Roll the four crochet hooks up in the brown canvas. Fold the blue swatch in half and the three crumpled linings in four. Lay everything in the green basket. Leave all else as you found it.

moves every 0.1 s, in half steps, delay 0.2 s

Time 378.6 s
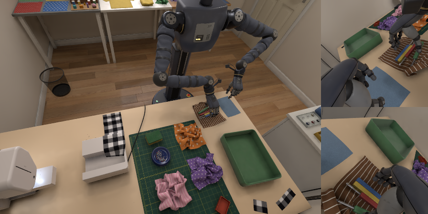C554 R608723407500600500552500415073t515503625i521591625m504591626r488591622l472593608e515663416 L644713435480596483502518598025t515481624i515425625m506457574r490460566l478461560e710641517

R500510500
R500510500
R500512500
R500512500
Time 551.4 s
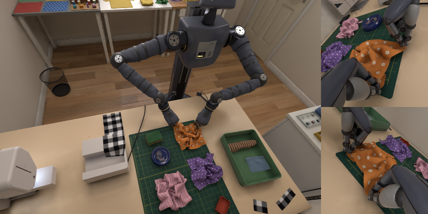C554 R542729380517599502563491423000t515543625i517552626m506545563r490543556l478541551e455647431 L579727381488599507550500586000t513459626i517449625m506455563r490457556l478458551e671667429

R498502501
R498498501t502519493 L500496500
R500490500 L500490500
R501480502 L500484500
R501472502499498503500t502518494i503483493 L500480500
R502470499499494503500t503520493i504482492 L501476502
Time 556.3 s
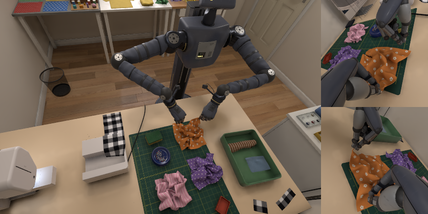C554 R547712378504600505579500439000t514539625i518550625m506543574r490540565l478540559e456645427 L583712383488599507550500586000t513458626i517448626m506455563r490457556l478458551e677658429

R500502504495518498500t501488499i498518501
R500506504493524499500t501488499i498517500
R501508506493528499500i499509498
R502508508490528498500t500497500i499504499
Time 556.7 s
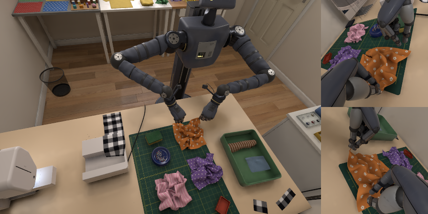C554 R547713379506600502572497430007t515531624i516562627m506543574r490540565l478540559e456645428 L583712383488599507550500586000t513458626i517448626m506455563r490457556l478458551e677658429

R502508508490530498500
R502510508492530497500t500501501
R501510506492530497500
R501512506490528498500
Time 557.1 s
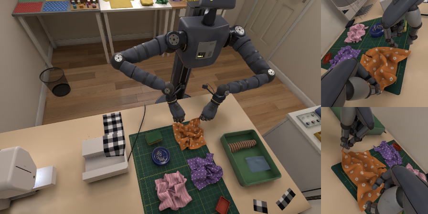C554 R547714380506600494555491417015t515526624i515568626m506543574r490540565l478540559e456648428 L583712383488599507550500586000t513458626i517448626m506455563r490457556l478458551e677657429

R503512505490528498500
R503512505491530500500
R503512505491530500500
R502514508490528498500e523536484
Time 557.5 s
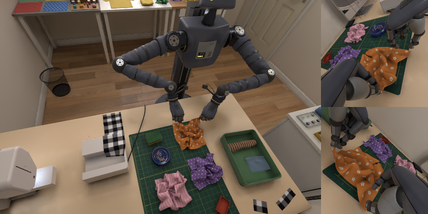C554 R547717381506599486536485408014t515527625i515568626m507543574r490540565l478540559e459654426 L583712383488599507550500586000t513458626i517448626m506455563r490457556l478458551e677657429

R502516508490528498500
R503518505490528498500
R503522505490528498500
R502524504493524499500
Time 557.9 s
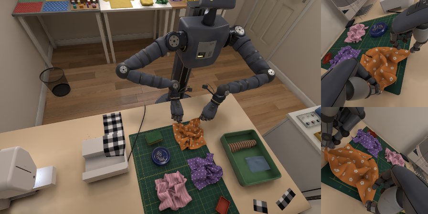C554 R548720382503597478515478404014t515527625i515568626m506543574r490540565l478540559e464663423 L583712383488599507550500586000t513458626i517448626m506455563r490457556l478458551e677657429

R504526503496518500500
R501526502
R500524500498502501500
R501514488
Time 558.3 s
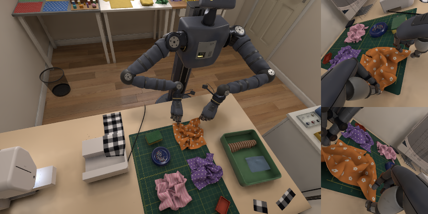C554 R548725383500596473499473404014t515527625i515568626m506543574r490540565l478540559e468671422 L583712383488599507550500586000t513458626i517448626m506455563r490457556l478458551e677657429

R501504479
R501502477
R501500479
R502498486i500499500
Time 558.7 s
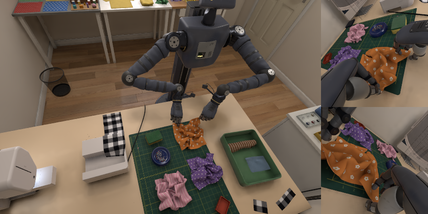C554 R548727380500596472499472404013t515527624i515568626m506543574r490540565l478540559e469671422 L583712383488599507550500586000t513458626i517448626m506455563r490457556l478458551e677657429

R500498491
R500498496
hold
Rt500501500i500499500
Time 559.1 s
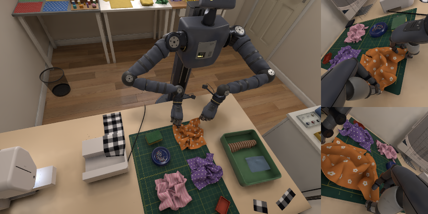C554 R548727377500596473499473404014t515527625i515567626m506543574r490540565l478540559e469671421 L583712383488599507550500586000t513458626i517448626m506455563r490457556l478458551e677658429

hold
Ri500494500
R501500502i500494500
Ri500493500
R500500504i501493500
R500500504i501493500
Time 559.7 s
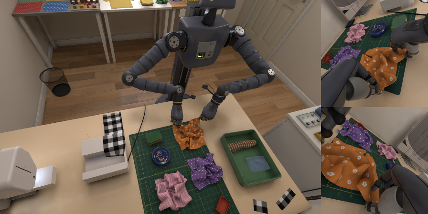C554 R548727377500596472499472404011t515526625i515562626m506543574r490540565l478540559e469671421 L583712383488599507550500586000t513458626i517448626m506455563r490457556l478458551e677657429

R500502504i501493500
R500502504i501493499
Ri501493499
R499500503t500502499i500497499
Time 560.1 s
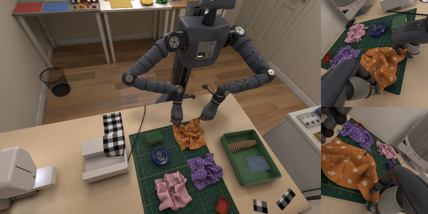C554 R548727378500596472499472404006t515527625i516554626m506543574r490540565l478540559e469671421 L583712383488599507550500586000t513458626i517448626m506455563r490457556l478458551e677657429

R500500504t501507498i501495498m500500499
R500502504t501513497i502491496m500500497r500500497l501500498
Rt501514497i502491496
R501500502m500500497r500500497l501500497
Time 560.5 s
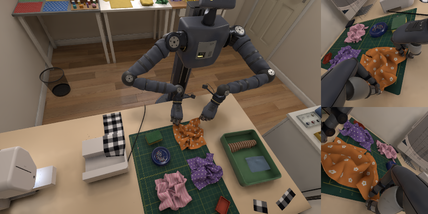C554 R548727379500596472499472404000t515531624i518545624m506543574r490540565l478540559e469671422 L583712383488599507550500586000t513458626i517448626m506455563r490457556l478458551e677657429

R500500504i500495498m500500497r500500497
R500500504t502512497i500494497m500500497r500500497l500500498
R500500504m500500497r500500497l500500498
Rm500500497r500500497l500500498
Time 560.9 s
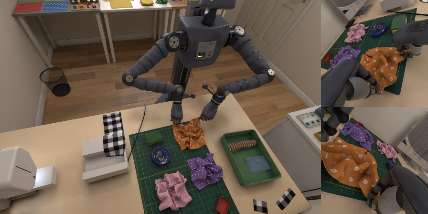C554 R548728379500596472499472404000t514535623i518544623m507544570r490540561l479540556e469671422 L583712383488599507550500586000t513458626i517448626m506455563r490457556l478458551e677657429

R501500502m500500497l500501498
Rm500500497r500501498l500501498
Rm500500497l500501498
Rm500501498r499501499l500501498
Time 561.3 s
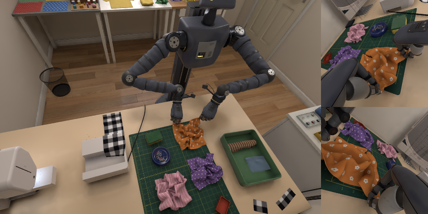C554 R548728380500596472499472404000t514535624i518545623m507544566r491540558l479540553e469672422 L583712383488599507550500586000t513458626i517448626m506455563r490457556l478458551e677657429

Rm500501498r499501499
Rm500501499
Rr500501499
Rr500502499
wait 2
R500498500t502514496i502488494
R500494500502498499500t503515496
R498490501503494501500i502487494
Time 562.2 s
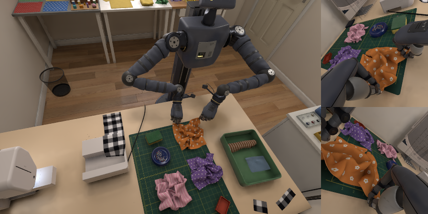C554 R548728380500596472499472404000t514535624i518545623m507545563r490543556l478542551e469672422 L583712383488599507550500586000t513458626i517448626m506455563r490457556l478458551e677657429

R497486499504492500500t503514495
R496484497504492500500t503514495e487472496
R497486499504492500500t503515495
R500492500
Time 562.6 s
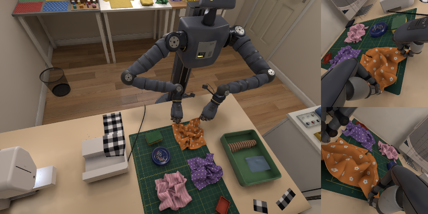C554 R548725380501597475503475403000t513536624i518544623m507545563r490543556l478542551e467667422 L583712383488599507550500586000t513458626i517448626m506455563r490457556l478458551e677658429

Ri501491496
hold
R500498500t503509497i500496498m500501498r500501498l500501499 L500498500
R500490500t502502499i499502500m500500499r500500499e500490500 L500490500e500490500
R500476500i499502500m500500502r500499502l501499501e500476500 L500476500e500476500
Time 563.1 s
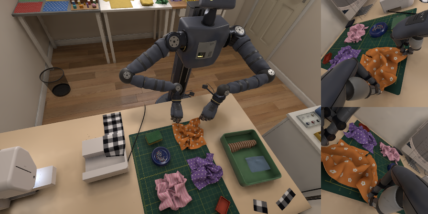C554 R548724380502597476506476403000t513537624i519544623m507545563r490543556l478542551e466666422 L583712383488599507550500586000t513458626i517448626m506455563r490457556l478458551e677657429

R500462500t502503499i500503501m500499504r500499504l501498503e500462500 L500462500e500462500
R500450500m500499505r500499504l501498503e500454500 L501450502e500454500
R500444500l500499503e498452501 L501444502e502450499
R498450501e498454501 L500448500e502452499
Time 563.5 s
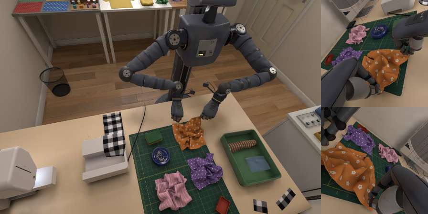C554 R548718380502597476506476403000t513535624i518545624m507545565r490542558l479541552e466659422 L583706383488599507550500586000t513458626i517448626m506455563r490457556l478458551e677650429

R498456501m500500501r500500501e500458500 L500456500e500458500
R500460500m500500501e500460500 L500460500e500460500
R500462500e502460499 L500462500e500460500
R501460502e502460499 L500460500e500460500
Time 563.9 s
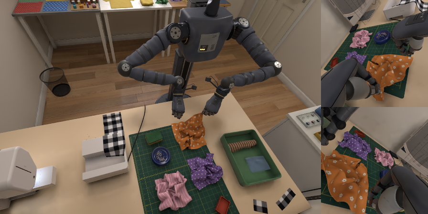C554 R547707380502597476506476403000t513535624i518546624m507544567r490542560l478540555e465649422 L583695383488599507550500586000t513458626i517448626m506455563r490457556l478458551e678641428

R501460502e500460500 L500460500e500460500
R500460500t501503499e500460500 L500460500e500460500
R500464500e500462500 L500464500e500462500
R500474500e503466501 L500474500e498468501
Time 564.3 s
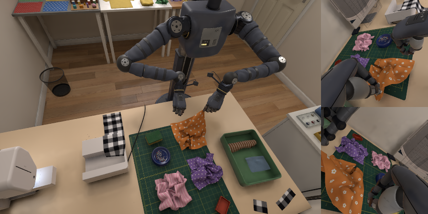C554 R548698380502597476506476403000t513535624i518546624m506544568r490542560l478540555e466640422 L583686383488599507550500586000t513458626i517448626m506455563r490457556l478458551e678632428

R500488500e503480501 L500488500
R500498500
hold
hold
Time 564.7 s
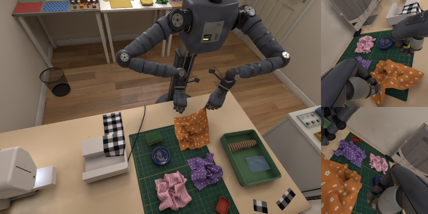C554 R547694380501597476506476403000t513535624i518546624m506544568r490542560l478540555e466636422 L583682383488599507551500586000t513458626i517448626m506455563r490457556l478458551e677628429

hold
hold
R501498502500498500500 L503494501
R501498502502496499500t501500500i499507502m500500501r500499501l501500501 L505490502
R501500502504492498500t501493501i498517503m500500504r500498503l500500502 L511484503500498500500
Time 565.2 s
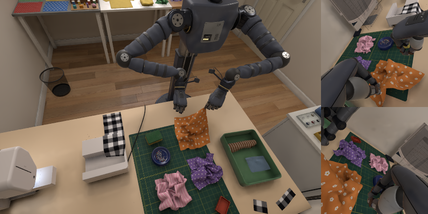C554 R548694380502597476506476403000t513535624i518546624m506544568r490542560l478540555e466636422 L583682383488599507550500586000t513458626i517448626m506455563r490457556l478458551e678627429

R502500504505490497500t501489501i498524503m500500506r500499505l500500503 L513476504
R505500504507488496500t501489500i498521500r500499505l500500503 L518470504501496502500
R507498505508486494500t500494500r500500502 L522466504
R506500503508486494500t500498500i499505498r500500501 L525468505501496502500
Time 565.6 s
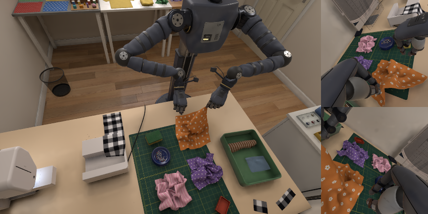C554 R548694380505598479512479403011t514527625i517562628m506544573r490540564l478540557e464633423 L586678383488599507549500587000t513458626i517448626m506455563r490457556l478458551e680625430

R509500504507486496500l500500501 L525468505501496502500
R509498504507484496500i499499500 L525468505
R511498503508484494500l500499501 L527468504501498502500
R511500503508486494500t501501500 L528470506501496502500
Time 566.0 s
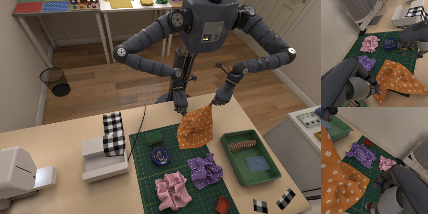C554 R550694382510598486522484404018t514524624i516570625m507544574r490540566l478540559e462630424 L591671384486599507547500588000t513458626i517448626m506455563r490457556l478458551e686622432

R511500503508486494500 L531472507503494501500
R513500502507484496500 L531472507
R513500502507484496500 L532474506501496502500e523478518
R515500503509486495500 L533476508499496503500
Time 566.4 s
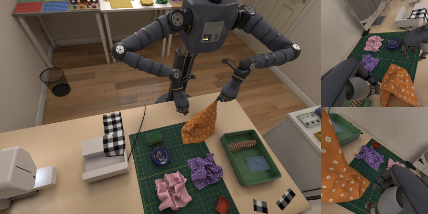C554 R553694383515599493532488406017t515524624i515569625m507544574r490540566l478539560e461627424 L597665385485599508544500590000t513458626i517448626m506455563r490457556l478458551e691618436

R513500504508486494500 L534478509499494503500
R515500503508486494500 L534480509499494503500
R515500503509486495500 L536480508498494501500
R517502502509486495500 L536480508498494501500
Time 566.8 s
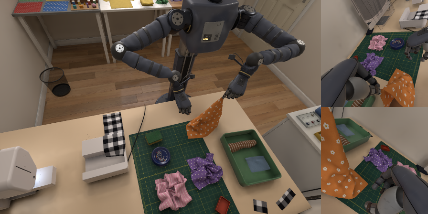C554 R555694383519598500541492409017t515524624i515569625m507544574r490540566l478539560e461626424 L603660387483598507541501591000t513458626i517448626m506455563r490457556l478458551e695616440

R519502501511486494500 L536482508499494503500
R520502503512486496500 L536482508499494503500
R522502502512488496500 L536482508498494501500
R523502501511488494500 L537484510496496502500
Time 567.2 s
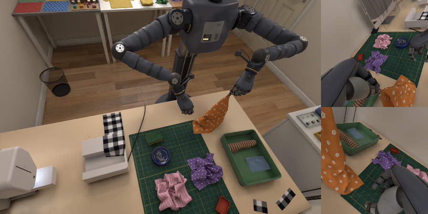C554 R560695384522597510551497414017t515524624i515569625m507544574r490540566l478539560e462626421 L612656389481598504536503593000t513458626i517448626m506455563r490457556l478458551e703614448

R525502500511486494500 L539486509497496504500
R526504502510486497500 L539488509499494503500
R528504501510488497500 L539488509498494501500
R529504499511488494500 L539490509498494501500e522488538
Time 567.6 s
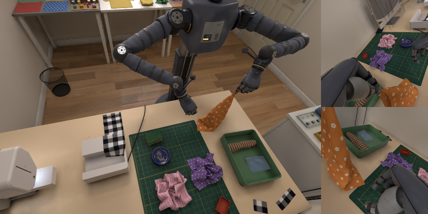C554 R565695385524595520559502419017t515524624i515569625m507544574r490540566l478539560e465627417 L620652390479598502533505594000t513458626i517448626m506455563r490457556l478458551e708613455

R529504499511488494500 L539490509499494503500
R527504500509488495500 L534492509
R522504502507490496500e521502480 L530494509499496503500
R516504501505494497500e514496484 L522496507
